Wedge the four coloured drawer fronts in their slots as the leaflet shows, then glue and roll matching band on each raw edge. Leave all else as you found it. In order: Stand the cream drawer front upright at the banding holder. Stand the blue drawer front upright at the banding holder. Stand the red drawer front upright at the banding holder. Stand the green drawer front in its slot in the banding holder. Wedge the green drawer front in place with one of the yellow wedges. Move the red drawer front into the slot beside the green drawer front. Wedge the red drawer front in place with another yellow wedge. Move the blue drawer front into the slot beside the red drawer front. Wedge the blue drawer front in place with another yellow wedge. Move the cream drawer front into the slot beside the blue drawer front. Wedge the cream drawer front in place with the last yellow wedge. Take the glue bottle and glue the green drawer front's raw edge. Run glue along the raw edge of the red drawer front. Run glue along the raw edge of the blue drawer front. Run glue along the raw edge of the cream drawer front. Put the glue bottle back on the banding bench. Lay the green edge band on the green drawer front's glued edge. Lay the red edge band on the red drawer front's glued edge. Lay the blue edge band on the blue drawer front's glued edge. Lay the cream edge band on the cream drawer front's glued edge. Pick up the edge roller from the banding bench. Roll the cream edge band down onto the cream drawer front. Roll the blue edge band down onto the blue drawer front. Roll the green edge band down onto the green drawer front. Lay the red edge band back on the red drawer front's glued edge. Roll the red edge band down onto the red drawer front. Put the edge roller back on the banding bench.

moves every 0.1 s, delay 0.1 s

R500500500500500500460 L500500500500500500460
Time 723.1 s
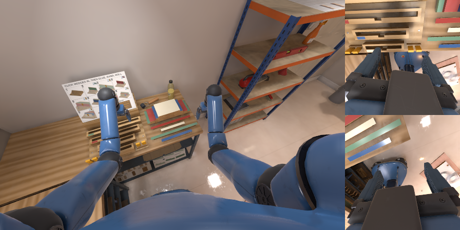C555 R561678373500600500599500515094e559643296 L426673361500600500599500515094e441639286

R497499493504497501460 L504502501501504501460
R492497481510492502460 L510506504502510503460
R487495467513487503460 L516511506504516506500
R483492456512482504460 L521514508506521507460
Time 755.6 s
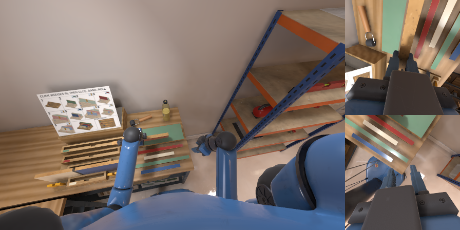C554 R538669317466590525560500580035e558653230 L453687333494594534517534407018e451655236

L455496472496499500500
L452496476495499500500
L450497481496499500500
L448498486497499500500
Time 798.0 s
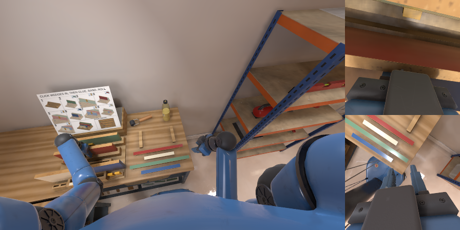C555 R538669316466590525560500580035e558652230 L368713317500600498598500519026e424647262

L500514500
L500518500
hold
hold
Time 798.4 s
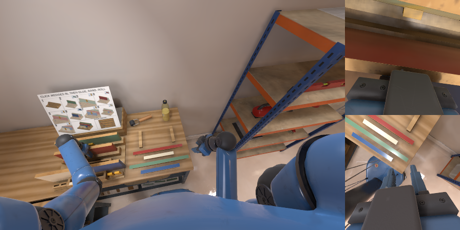C554 R537670317465590526560500580035e556653232 L366714319500600499598500518026e422646264

L500511499499500499513
L500505499
L500502499
L500500500
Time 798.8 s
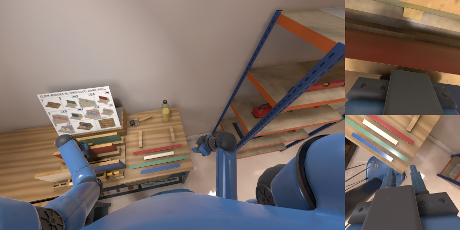C554 R538670317466590525560500580035e557653231 L368714318500600499598500518026e424647263

L500498500
L501492499
L501482498
L501472497
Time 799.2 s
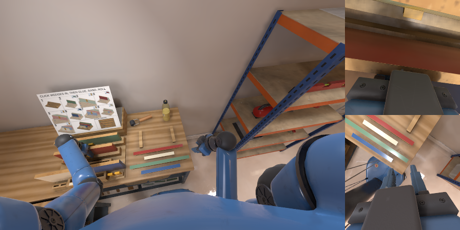C555 R538669317466590525560500580035e558653230 L368711317501600499598500518039e425647262

L501461497504500501500
L502456496507502501500
L508465492506513501500
L515479489503524501500
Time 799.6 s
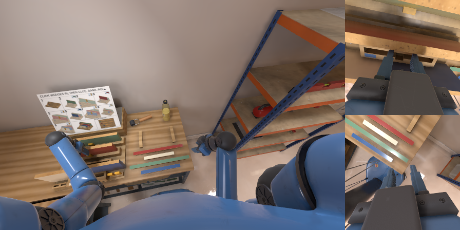C555 R538669316466590525560500580035e558653230 L369696316499600504598500517039e427648259

L520491489501529501500
L521498489499531501500
L520501489498532501500
L519502489498532501500
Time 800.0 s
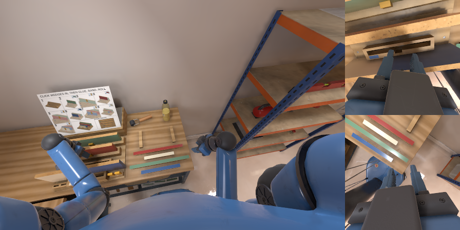C554 R538669317466590525560500580035e558653231 L377691312500600507597502476039e432651253

L519502488498531501500
L520501488498531501500
L520501488498532501500
L520501489498532501500
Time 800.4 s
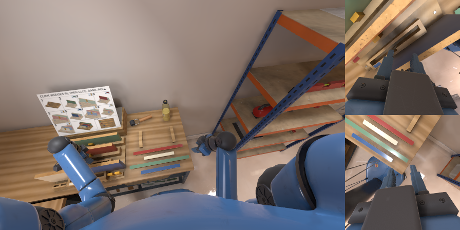C555 R538669316466590525560500580035e558653230 L385691306501600504574502433039e439653248

L520501489498531500500
L519501489499530500500
L515501491499524501500
L510501494499517501500
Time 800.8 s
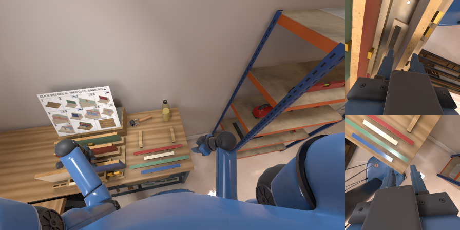C555 R538669316466590525560500580035e558653230 L394692301501600501534501406039e445654243

L505500497499510500500
L502500499500503500500
hold
hold
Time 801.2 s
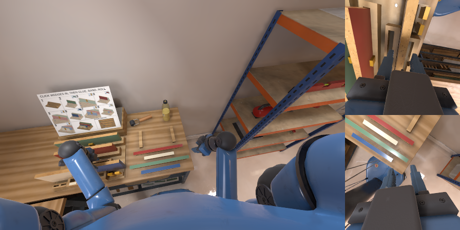C555 R538669317466590525560500580035e558653230 L397692300500600500518500402039e447655240

L499508500
L499516500500499500500
L500518500
L500516500500500500460
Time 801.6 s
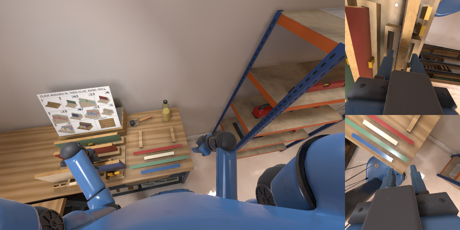C555 R538669316466590525560500580035e558653230 L397696300500600500519500402039e447655240

L500512500
L500506500
L500502500
hold
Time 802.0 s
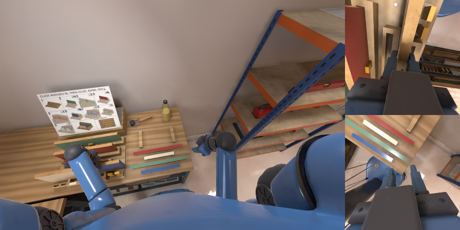C555 R538669316466590525560500580035e558652230 L397701300500600500519500402018e448655239

hold
hold
hold
L500487500
L500473500
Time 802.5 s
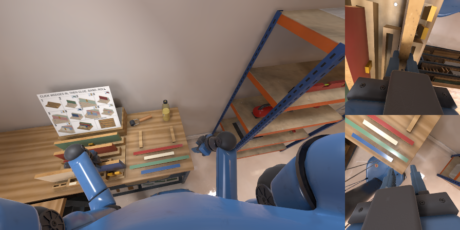C555 R538669316466590525560500580035e558652230 L397701299500600500519500402018e448655239

L500466498504500501500
L500467496507500501500
L495476507507500501500
L486487520505500502500
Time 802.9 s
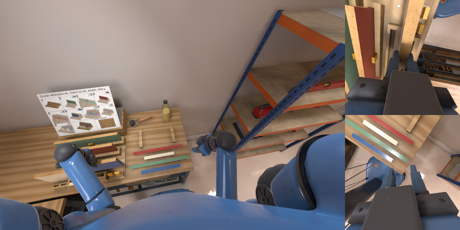C555 R538669316466590525560500580035e558653230 L397687299499600507519507402018e448655239

L469496514504500502500
L454499501504500503500
L449500494504500504500
L452499492503500504500
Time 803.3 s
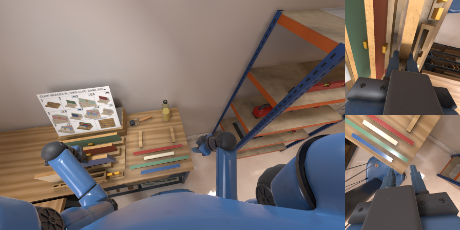C555 R538670316466590525560500580035e558652230 L381686303496599513518514403018e442654244

L471498493
L491497497501500501500
hold
hold
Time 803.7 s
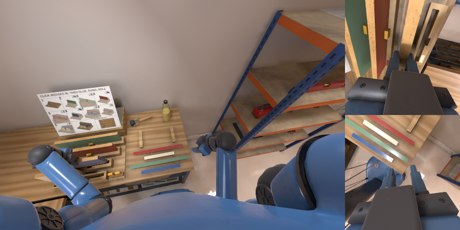C554 R538669317466590525560500580035e558653231 L371686301493599516518517403018e436653247

hold
hold
L500503499
L501507499500500501500
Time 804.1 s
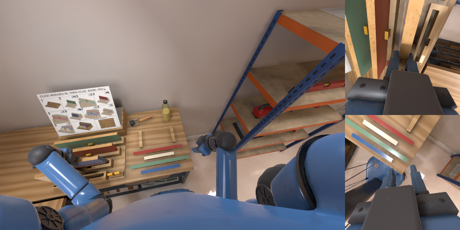C555 R538669316466590525560500580035e558652230 L371686301493599516518517403018e436653247

L501506499
L502504500
L505501501
L507500501
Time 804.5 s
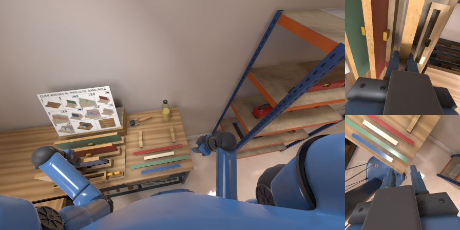C555 R538669316466590525560500580035e558653230 L371689302493599516518517403018e437653246

L503501499501500498500
L498503497501500497500
L498502495500501497500
L500500493
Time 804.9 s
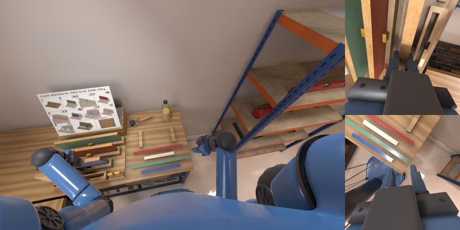C555 R538669316466590525560500580035e558653230 L372690301496598517518517403018e437653246

L500499497498500500500
L499500502494500499500
L498502507490500499500
L497505510489500498500
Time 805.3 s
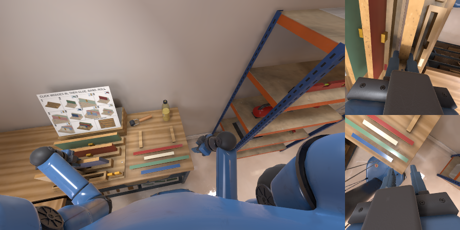C555 R538670316466590525560500580035e557653230 L371691301497599513518513403018e435653247

L497509509491500498500
L498512507494500499500
L500513504497500500500
L500512501
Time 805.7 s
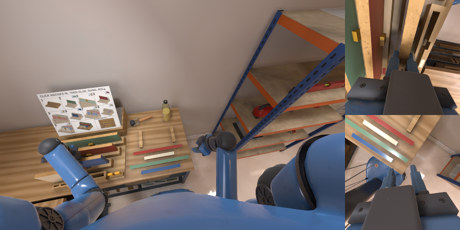C555 R538669316466591525560500580035e558652230 L371697305500600500518500402018e431651253

L500511500
L500510500
L500505500
hold
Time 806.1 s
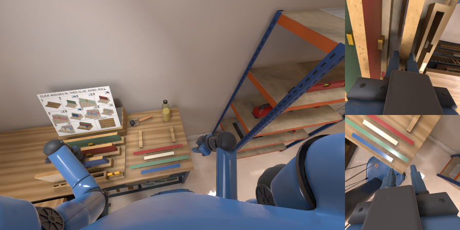C554 R538670317466590525560500580035e557653230 L370701305499600500518500402018e431651253

hold
L500502500500500500521
hold
L500501500
hold
L500497500
